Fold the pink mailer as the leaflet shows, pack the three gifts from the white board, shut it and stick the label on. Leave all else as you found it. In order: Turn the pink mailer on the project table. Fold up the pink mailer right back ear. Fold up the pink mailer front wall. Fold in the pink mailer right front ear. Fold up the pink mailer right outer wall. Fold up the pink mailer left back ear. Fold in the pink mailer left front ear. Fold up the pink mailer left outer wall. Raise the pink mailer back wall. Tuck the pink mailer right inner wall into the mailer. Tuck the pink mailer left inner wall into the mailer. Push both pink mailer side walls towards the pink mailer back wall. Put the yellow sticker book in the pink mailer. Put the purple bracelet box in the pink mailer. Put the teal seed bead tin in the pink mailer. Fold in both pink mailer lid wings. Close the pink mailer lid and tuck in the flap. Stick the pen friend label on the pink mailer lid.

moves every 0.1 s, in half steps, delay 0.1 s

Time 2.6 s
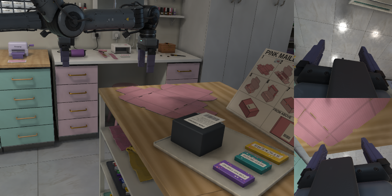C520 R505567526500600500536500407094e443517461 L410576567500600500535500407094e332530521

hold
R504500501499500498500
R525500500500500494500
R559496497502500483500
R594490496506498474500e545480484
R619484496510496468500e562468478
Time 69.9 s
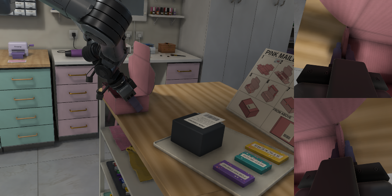C520 R503600498556579523538500407013e481513410 L483597547557578524539500408013e409512597

R549496520502508501500e505494528 L563506521498504501500e522482490
R548500519502508501500e503498526 L559510520499504498509e523486486
R530508513 L538516511
R508514506 L511522503500498500500
R497510503502502499500 L498532499
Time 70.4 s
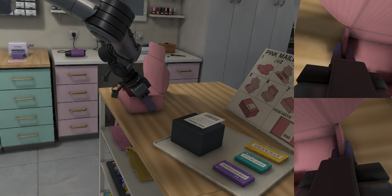C520 R515601502556580519533500405013e482512416 L497598552559578520534499406012e414507595

R494504502 L496538499
R496504501 L493534498
L493534498
hold
hold
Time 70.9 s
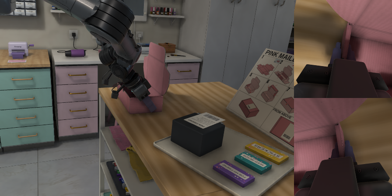C520 R515602502556580519532500405013e482513417 L497602552557579520535499406014e415510593

L496518499
L496508499
L496506499
hold
hold
R498500501500500500500 L498500501500500500500
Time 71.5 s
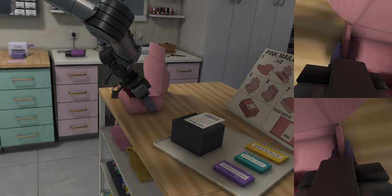C520 R515602502556580519532500405013e482513417 L497602552557580520535499406014e414510594

hold
hold
hold
R498502501500500500521 L499502498499500498520
hold
hold
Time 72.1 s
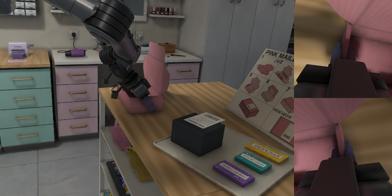C520 R515601502557580519532500405015e482513416 L497601552557580519534499406014e414510594

hold
hold
hold
R498488499499496502500 L496488499502502499500
R493450498494488510500 L491452496500512506500
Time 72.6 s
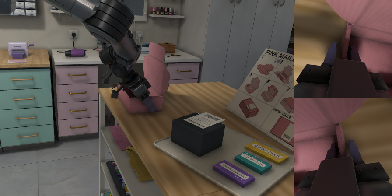C520 R515601502556581520533500406034e482513416 L497601552557580519534499406034e414510594

R493418498491480515500e516458483 L488418495498520515500e496454526
R495406497490476517503e519446485 L487404499497522521500e503444526
R487414481490476517500e515448478 L472414503497522521503e496444526
R465438453490476519500 L441440513495522522500
R451462432489476519500 L416462520496522524500
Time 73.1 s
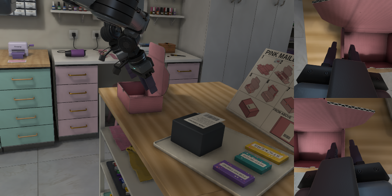C520 R511580499540589523551499414034e486502411 L491580551547588507516500401034e413498600

R447476423489474519500 L409474524496522524500
R448480418489474519500 L408480526496524524500
R448482418489476519500 L406482526495524522500
R455486431492480517500 L421484521497518519500
R476494463496488509500 L457492511
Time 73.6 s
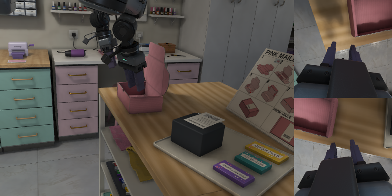C520 R497573478518596520570502429037e483495393 L466573558527596495495497400037e399491612

R495498489 L488498503
R500500500499500502500 L499500502501502502500e504492499
hold
hold
hold
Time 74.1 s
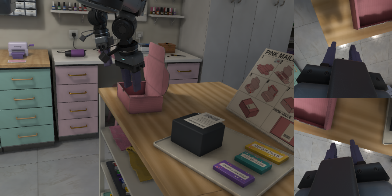C520 R495572475514597520572503431037e482494389 L463573559524597495492496400037e396489613

hold
R502500501 L502502499
R504500501
R502500501e502492501 L502500499
hold
hold
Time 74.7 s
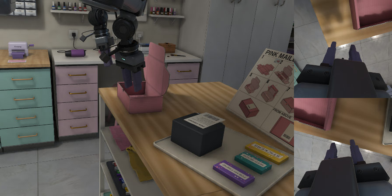C520 R496572475514597520572503431037e482493390 L463573558524597495492496400037e396489613

hold
B499498503
B498491512
B495482523
B493474534
B491466544
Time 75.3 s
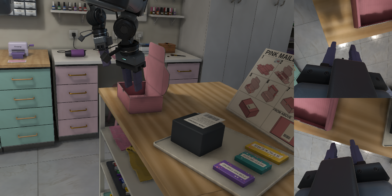C520 R496572476513597520575503434037e488493390 L460573558524597496497496400037e388489607

B490459554
B489453562
B488448567
B487445571
B487443575
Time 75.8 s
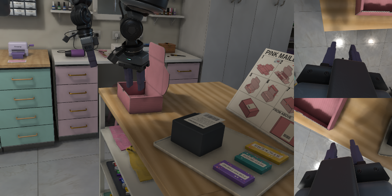C520 R498573478509597523587504451037e506493392 L445573551525597501517496402037e367489586

B487442576
B488443575
B488445572
B488448568
L500500500 B489452563
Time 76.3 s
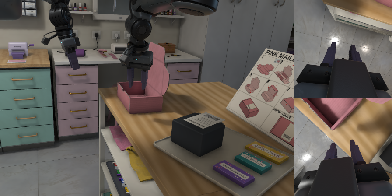C520 R499573482502597524598503478037e532493402 L428573536523597508545496411037e343489548

B490458555
B491465546
B493472537
B495481526
B497490514
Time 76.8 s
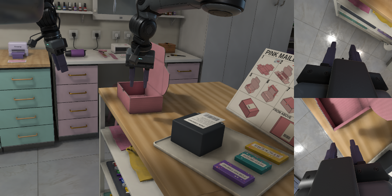C520 R500573484497597524600503498037e548493413 L419573523521597512562496422037e333489518

hold
hold
hold
hold
hold
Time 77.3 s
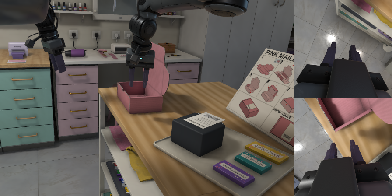C520 R499573485497597524600503501037e549493414 L418573522521597513564496423037e332489514

R543498474498492499540
R586496451495484497500
R606496439493480498500
R602496440493480498500
R599496443493482496500
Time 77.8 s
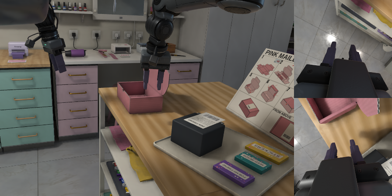C520 R515572476496598520599502511037e554490400 L418573522521597513564496423037e332489514

R599496443493482496500
R601494443495480497500e505478433
R601496443495480497500e503474439
R601496443493482496500
R599496443493482496500
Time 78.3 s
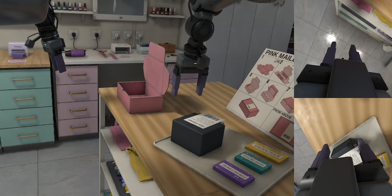C520 R543571460495599514596500529077e556484380 L418573522521597513564496423037e332489514

R599498443493482496500
R600502441493482496500
R599510443495480495500
R599518443493480496500
R599524443493482496500
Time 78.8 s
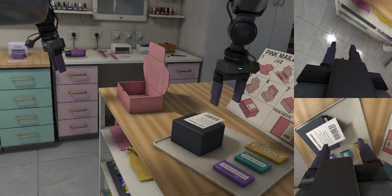C520 R571571444497600507589499546077e556482371 L418573522521597513564496423037e332489514

R596528446493482496500
R595532444493480496500
R588530448495482495500
R554518469497488497500
R518506491
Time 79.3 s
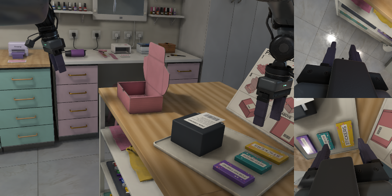C520 R598579429499600500579500561077e556484374 L418573522521597513564496423037e332489514

hold
hold
hold
hold
R499500502
R499498502
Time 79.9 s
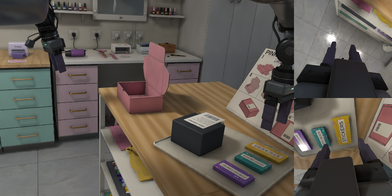C520 R600580427500600500578500562077e556485375 L418573522521597513564496423037e332489514

hold
hold
hold
R501530502e498502509
R499558502
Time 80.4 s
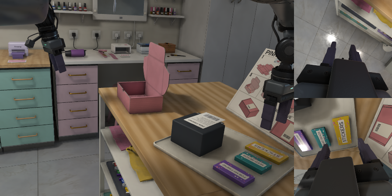C520 R600580428500600500578500562077e556485375 L418573522521597513564496423037e332489514

R497568503500502500500
R498568501
R500566500
R501562502
R500538500
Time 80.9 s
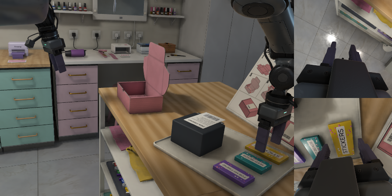C520 R600599428500600500579500562077e555491382 L418573522521597513564496423037e332489514

hold
hold
R501498502500500500497
R501500502
R500500500
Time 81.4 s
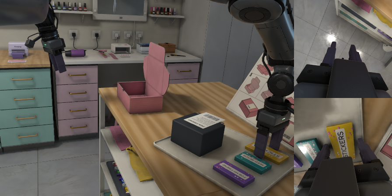C520 R600602428500600500579500562077e555493384 L418573522521597513564496423037e332489514

R499500498500500500497
hold
R500500500500500500497
hold
R500500500500500500497
